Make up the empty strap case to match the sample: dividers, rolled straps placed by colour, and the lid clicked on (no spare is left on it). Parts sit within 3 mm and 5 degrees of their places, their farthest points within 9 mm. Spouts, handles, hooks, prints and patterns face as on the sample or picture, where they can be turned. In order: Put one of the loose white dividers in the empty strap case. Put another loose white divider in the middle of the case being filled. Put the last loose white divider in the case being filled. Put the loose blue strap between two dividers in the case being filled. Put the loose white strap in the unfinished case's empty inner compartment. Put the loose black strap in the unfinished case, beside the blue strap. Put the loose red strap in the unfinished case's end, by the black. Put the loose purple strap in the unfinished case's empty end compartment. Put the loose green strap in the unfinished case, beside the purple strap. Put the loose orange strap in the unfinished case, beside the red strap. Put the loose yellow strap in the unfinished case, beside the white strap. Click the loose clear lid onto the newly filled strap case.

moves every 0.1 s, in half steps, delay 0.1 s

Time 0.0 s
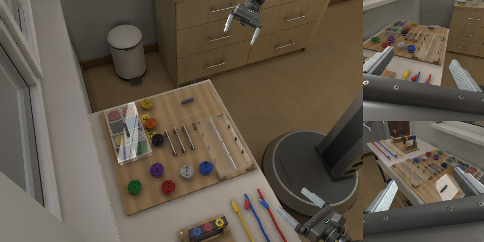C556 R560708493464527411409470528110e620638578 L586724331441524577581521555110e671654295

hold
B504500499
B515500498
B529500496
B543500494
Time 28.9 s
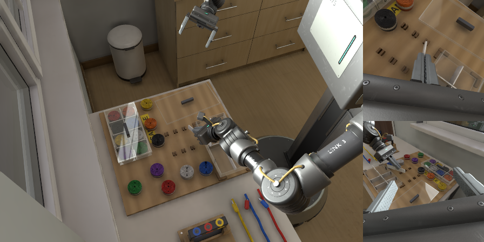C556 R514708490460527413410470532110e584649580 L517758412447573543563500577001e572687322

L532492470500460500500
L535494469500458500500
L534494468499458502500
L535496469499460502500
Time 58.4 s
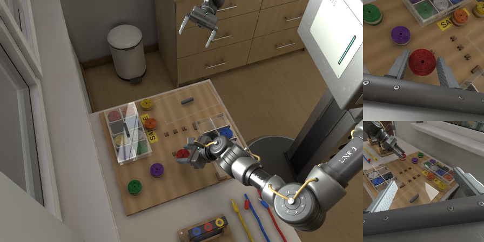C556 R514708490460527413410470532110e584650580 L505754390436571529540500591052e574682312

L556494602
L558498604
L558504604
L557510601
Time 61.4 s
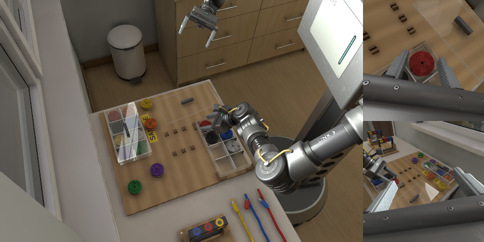C556 R514708490460527413410470532110e584650580 L526765427436571529541500591056e571697340

L424466423
L419476419
L416486416500500503500
L416492416
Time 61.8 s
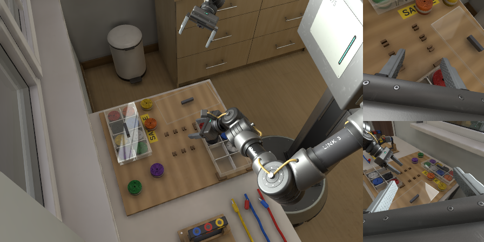C556 R514708490460527413410470532110e584650580 L512758413436571529541500591069e570690329

L417496415
L417498415
L417506415
L418510417
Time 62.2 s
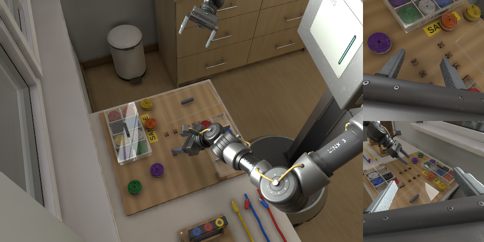C556 R514708490460527413410470532110e584650580 L496758396435571529541500591069e569684323

L422520421
L430526430
L454528452
L476526475500500503500
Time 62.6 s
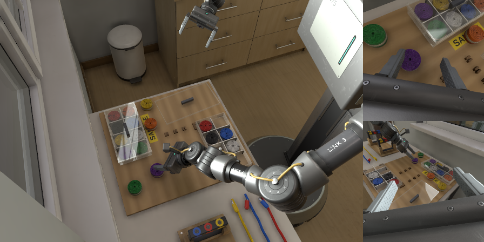C556 R514708490460527413410470532110e584650580 L480761381435571529541500591069e567681323

L494518492
hold
hold
hold
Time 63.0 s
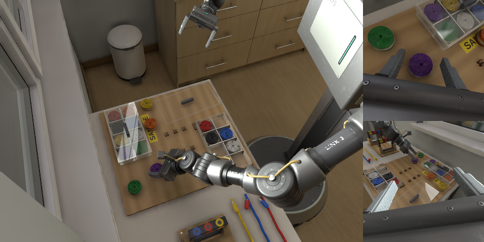C556 R514708490460527413410470532110e584650580 L477765377434570529541500591069e566683326

L502508501
L503516500501500498500
L503520500
L501518498
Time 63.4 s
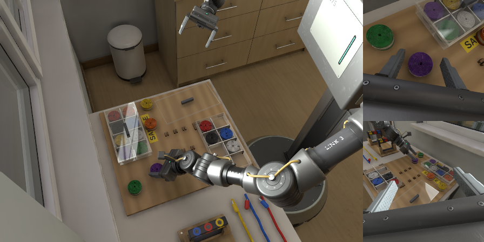C556 R514708490460527413410470532110e584650580 L477767377435570529541500591069e567684327

L500518500
L498518499
L500512500
L502506501498500499500
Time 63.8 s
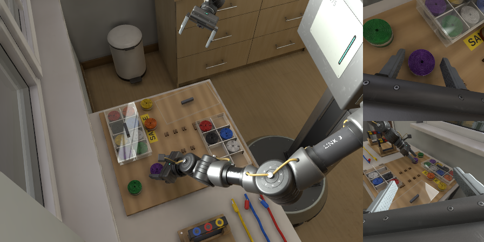C556 R514708490460527413410470532110e584650580 L477770377435570529541500591069e567686329

hold
L500500500500500500480
hold
hold
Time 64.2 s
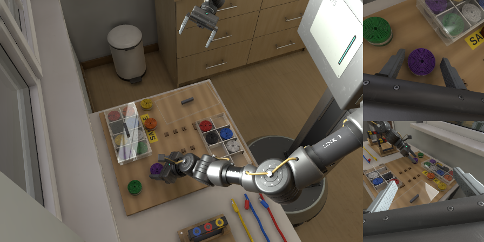C556 R514708490460527413410470532110e584650580 L477771377435570529541500591069e567686330

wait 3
L500500500500500500496
hold
hold
L503480500500500500490
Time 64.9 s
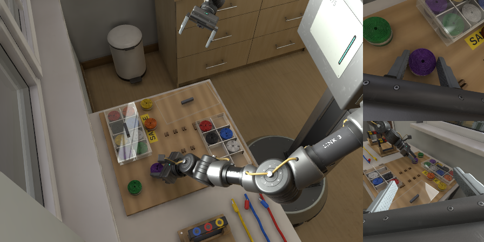C556 R514708490460527413410470532110e584650580 L477771377435570529541500591053e567686330

L510460500
L536442501
L567438503e522466422
L596448506
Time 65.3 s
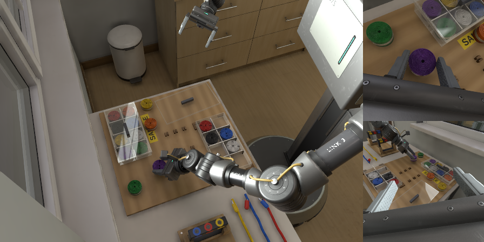C556 R514708490460527413410470532110e584650580 L481763378435570529540500591052e568683323

L610460507
L615474508
L616482509
L619490509
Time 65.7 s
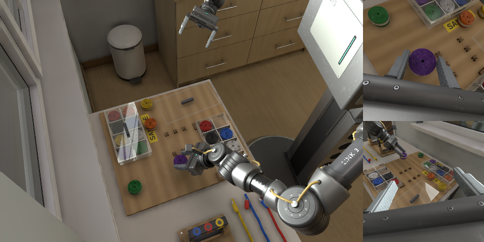C556 R514708490460527413410470532110e584650580 L506755379435570529541500591052e579680306

L619496509
L617500508
L616506509e556524476
L610516507e557532484
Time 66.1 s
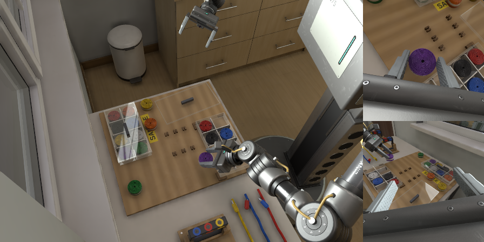C556 R514708490460527413410470532110e584650580 L527754381435570529541500591052e587682300

L597524507
L567530506
L534528502
L510518500
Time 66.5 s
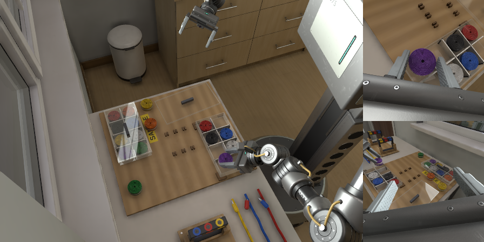C556 R514708490460527413410470532110e584650580 L544759382435570529541500591052e599690298

L503508500
hold
hold
hold
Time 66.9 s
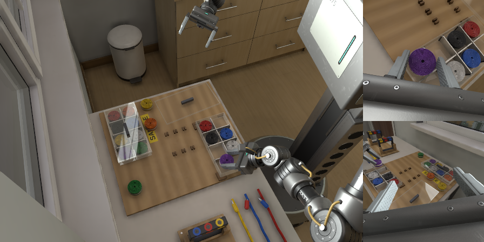C556 R514708490460527413410470532110e584650580 L544761382435570529541500591052e599691299

L498508499
L498520499
L498532499
L500536500
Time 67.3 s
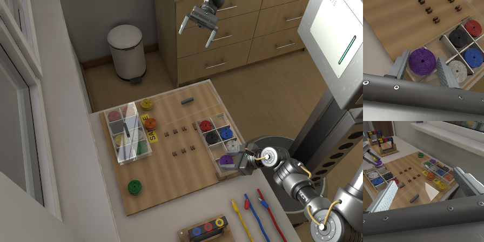C556 R514708490460527413410470532110e584650580 L544764382435570529541500591052e600692300

L500530500
L500518500500500500510
L500510500500500500504
hold
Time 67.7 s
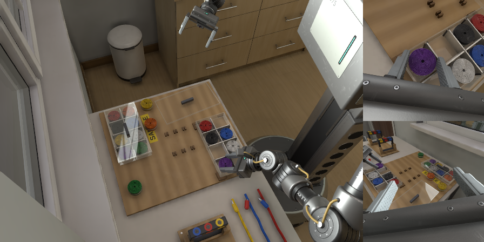C556 R514708490460527413410470532110e584649580 L544768382435570529541500591053e600694301

hold
hold
hold
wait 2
L497482497
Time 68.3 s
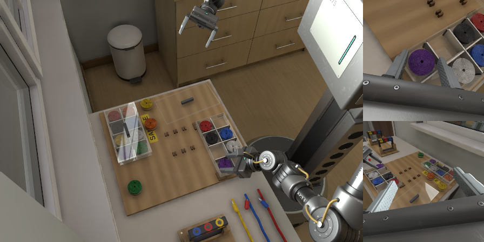C556 R514708490460527413410470532110e584650580 L544769382435570529541500591056e600694301

L488464496499498502513
L458452489500492503500
L426456481500486503500e464470497
L401462473501482506500e453468503
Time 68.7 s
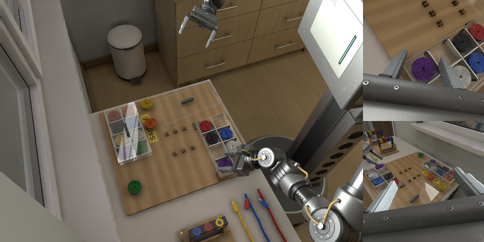C556 R514708490460527413410470532110e584650580 L539762381433569527538500593069e599692300

L390472470501482506500
L390482470501482506500
L389486472501480506500
L392492471501480506500
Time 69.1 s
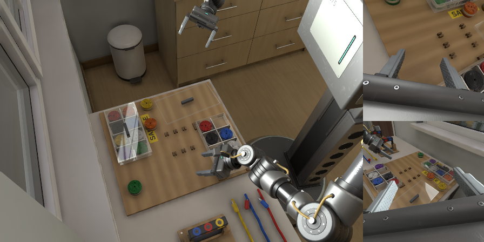C556 R514708490460527413410470532110e584649580 L517757375428567519526501597069e590687302

L389494472501480506500
L390496470501480506500
L389498469501480506500
L389502469501482506500
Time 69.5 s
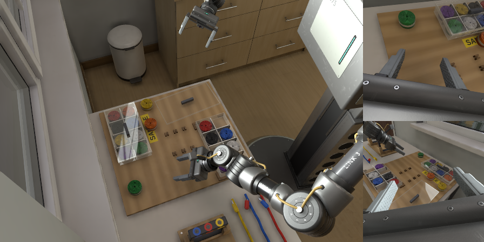C556 R514708490460527413410470532110e584649580 L495756369423564509512501599069e582687309

L390506470501482506500
L392510471501480506500
L393516473501480506500
L398522474501482506500
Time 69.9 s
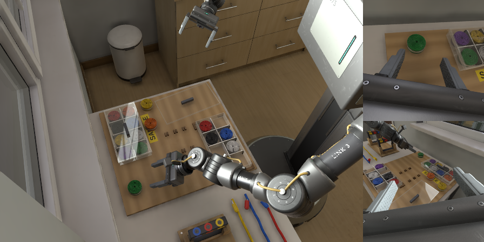C556 R514708490460527413410470532110e584649580 L473757363421561499499500600069e573688320

L409530475501484506500
L439530484
L471528492499496502500
L493516497
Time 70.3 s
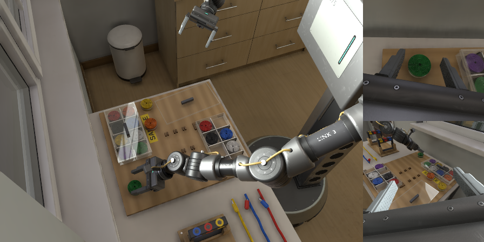C556 R514708490460527413410470532110e584649580 L457763359419559492490499599069e565689341

hold
hold
hold
hold
L502508501
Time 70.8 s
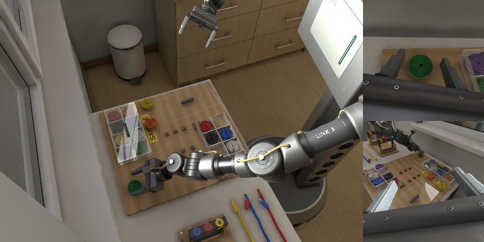C556 R514708490460527413410470532110e584649580 L457765358419559492490500599069e564690345

L502514501
L502518501
L500518500
L500520500
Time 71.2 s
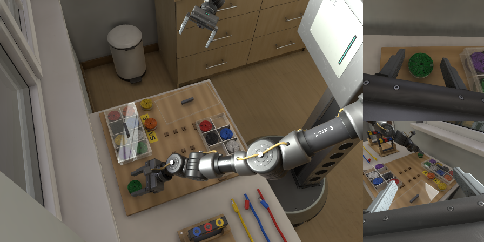C556 R514708490460527413410470532110e584649580 L457767358419559492490500599069e564691348

L500520500
L501514498
hold
hold
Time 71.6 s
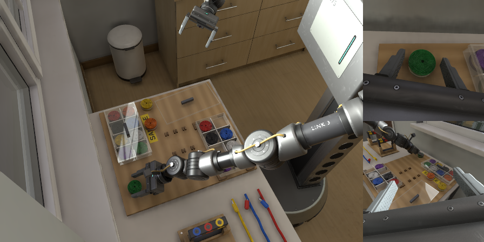C556 R514708490460527413410470532110e584649580 L457770358419559492490500599069e564692357

L500498500502500501480
hold
hold
L500500500
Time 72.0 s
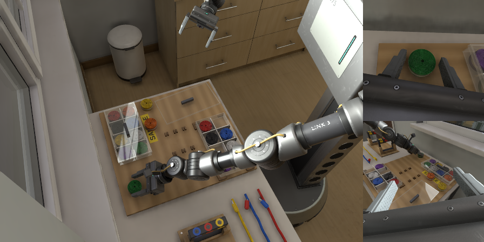C556 R514708490460527413410470532110e584649580 L457770358419558492490499599053e564692356

hold
hold
L502482501500500500490
L509462502500500500490
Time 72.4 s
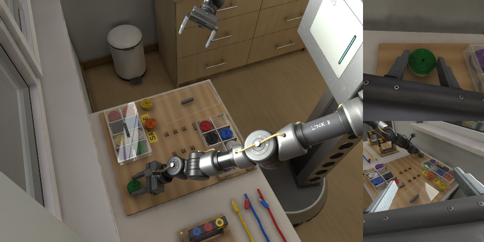C556 R514708490460527413410470532110e584649580 L457770359419558492490499599053e564692354

L527448504500504500490
L550450512500508500500
L566452517500512500500
L586458524500514500500
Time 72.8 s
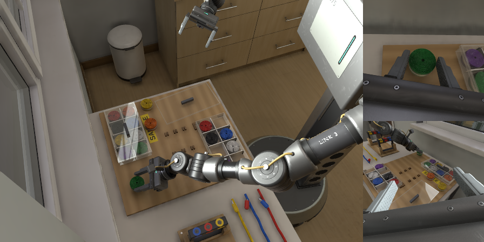C556 R514708490460527413410470532110e584649580 L463761360419558494493500600052e569689330

L603464529500516500500
L614474531500518500500
L617478533500518500500
L622486534500518500500
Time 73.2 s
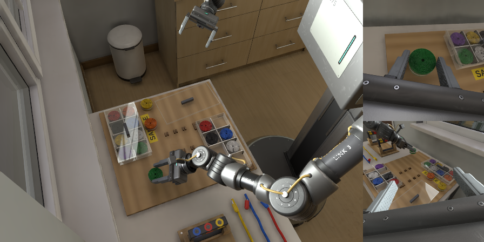C556 R514708490460527413410470532110e584649580 L481754365419558502502500600052e576688317

L619488535502518501500e540494450
L617494533500518500500
L617496533500518500500
L617500533500518500500
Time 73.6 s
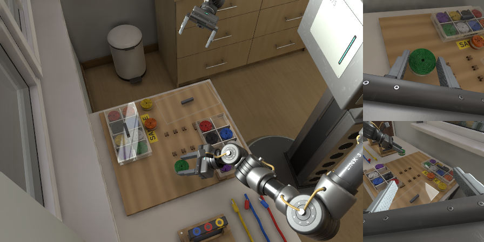C556 R514708490460527413410470532110e584650580 L505751372419558511514500599052e585687306

L622502534500518500500
L622504534500518500500
L617508533502516501500
L617512533502516501500e557542503
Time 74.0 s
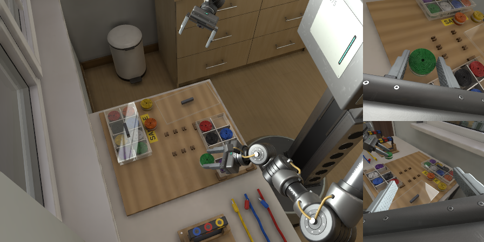C556 R514708490460527413410470532110e584650580 L531751379422559522528500596052e597693301

L614518534499516502500e558544508
L610526533499516502500e559542510
L597534527500514500500e557540513
L566536520502510501500e540528512
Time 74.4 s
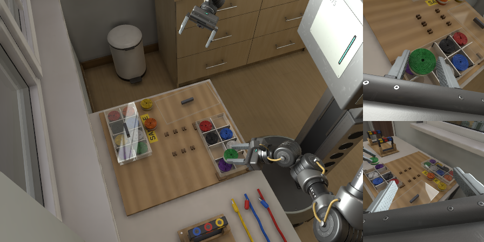C556 R514708490460527413410470532110e584649580 L551755385424558530537500593052e606699303

L531530510
L510518503
hold
hold
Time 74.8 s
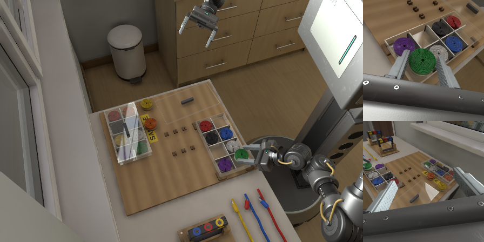C556 R514708490460527413410470532110e584649580 L560761388425558533541500591052e612703304

L500500500
L498508499498500499500
L497516497
L497526497
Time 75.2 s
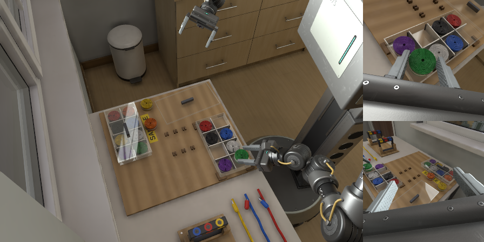C556 R514708490460527413410470532110e584649580 L560762388426558533541500591052e611703305

L500530497
L501526498
L502518501501502498510
L502510501501500498504
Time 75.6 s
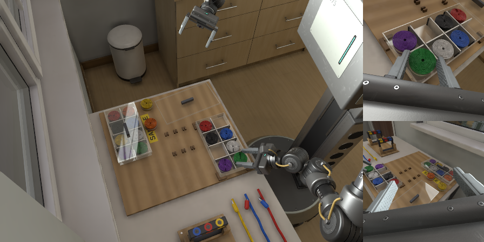C556 R514708490460527413410470532110e584649580 L560767388426559533541500591053e612704306

L500504500500500500500
hold
hold
hold
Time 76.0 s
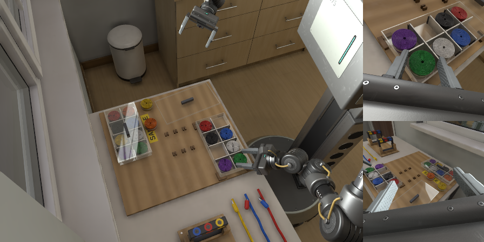C556 R514708490460527413410470532110e584649580 L560768388426559533541500591056e612704306

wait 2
R490506487501502498460 L500482500
R478516470501504496500 L497462497
R459528446502510491500 L488438490498496496500e485478480
R444538429506518487500 L472422480498494493500
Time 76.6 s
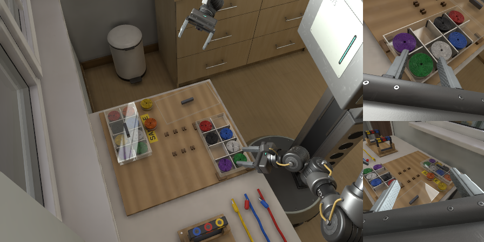C556 R510711485458529414410472535085e580654578 L559761387426559532540500592056e611702304

R436546417508524481500 L452424466496492492500
R436548417509524479500 L434438454496492492500
R436548417508524481500 L423452445496492492500
R436550417508524481500 L417460440498490490500e434394454
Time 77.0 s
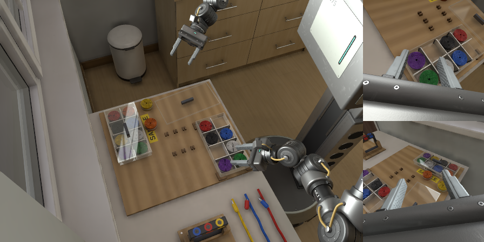C556 R497720468450539423414482547070e566665567 L547748379428564527535500594056e602689296

R438554418508526481500 L415466436498490490500e435386460
R438556421508524481500 L417468437498490490500e442392470
R439560422509524479500 L421468438498492490500e452402479
R441560424509524479500 L430472446498492490500
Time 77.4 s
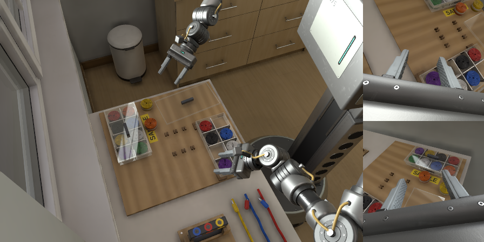C556 R485732452444550434421490560070e552675550 L531741367430568521529500596056e591668289

R444564426510526482500 L449480458498494493500
R444572429510526482500 L469488475
R448578434508524481500 L489494488
R452582438508524481500 L497498497
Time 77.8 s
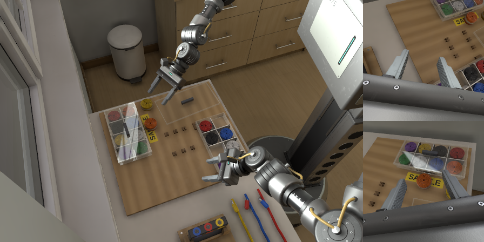C556 R475744439441560446430496571070e545681534 L523738360432571519526500596056e588662288

R462590451508522481500
R472590464508520484500
R484570485505514491500
R497546495501506496500
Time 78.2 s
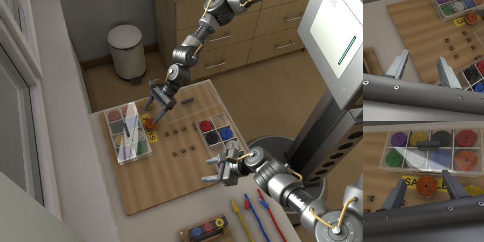C556 R467761429442569457440500580070e540687511 L523738360432571519526500596056e588661288

R500524503
R502508501500500500500
hold
hold
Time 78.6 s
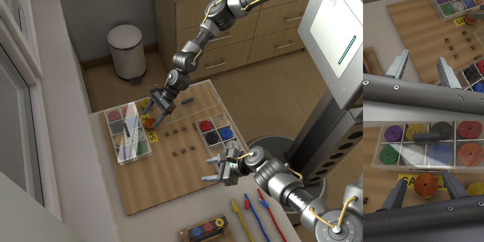C556 R467765429442570458442500581070e541690506 L523738360432571519526500596056e588661288

hold
R500504500
R500510500
R500516500
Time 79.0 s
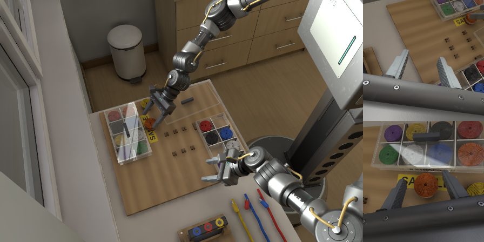C556 R467766429442570458442500581070e541690506 L523738360432571519526500596056e588661288

R500518500
R500520500
R500518500
hold
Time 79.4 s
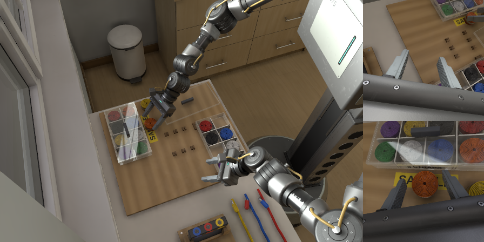C556 R467770429442570458441500581070e542692503 L523738360432571519526500596056e588661288

R502504501
hold
R502502501500500500480
R500500500
hold
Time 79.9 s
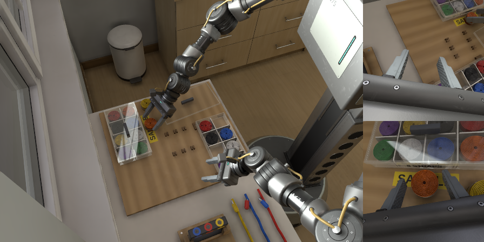C556 R467771429442570458441500581058e542692503 L523738360432571519526500596056e588661288

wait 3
R500500500500500500497
hold
hold
R502482501500500500490
R507462501500498500490
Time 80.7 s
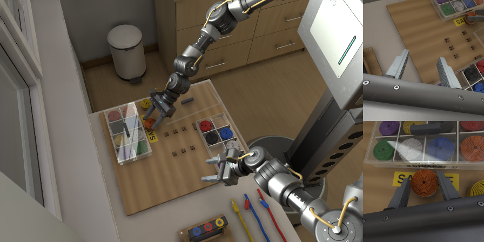C556 R467770429442570458441500581052e542692503 L523738360432571519526500596056e588661288

R533444501500492500490
R564440501500486500500
R588446502500480500500
R602458501500478500500
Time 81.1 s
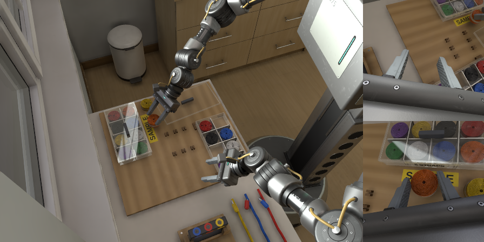C556 R473761429444570456438500578052e541689512 L523738360432571519526500596056e588661288

R611472500500476500500
R614480500500476500500
R615486501498478499500
R615492501498478499500e523498545
